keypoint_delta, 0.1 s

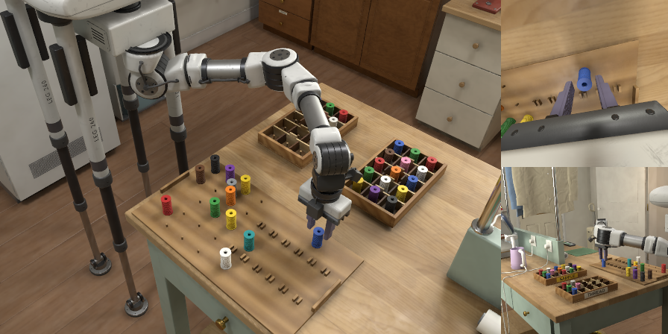R 170 907 754, -1 100 0, 73 0 -68, 38. Base. Camera 1874, 1 69 73, 100 -1 0

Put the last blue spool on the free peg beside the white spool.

R500511500 B500500500
